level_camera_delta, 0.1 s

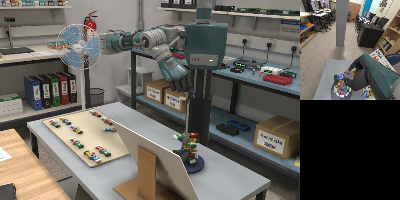R 138 321 1001, 40 91 13, 32 0 -95, 13, tips 15 28 124, 16 66 125, 6 45 63, -10 42 56, -22 42 51. Base. Camera 1457, 1 33 94, 100 -2 0

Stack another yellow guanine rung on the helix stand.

R502506500500500500487t501512497i501489497m500500500r500500500l500500500 B500500500
